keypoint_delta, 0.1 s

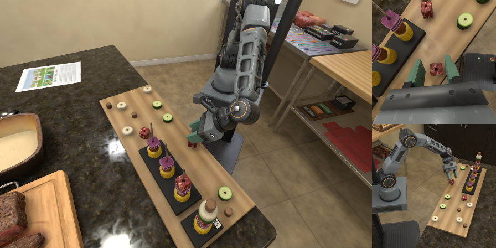R 48 471 394, -70 70 15, 21 1 98, 44. Base. Camera 552, 4 74 68, 100 -5 0

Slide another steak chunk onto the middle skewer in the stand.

R498522502502501499496500490 B500500500
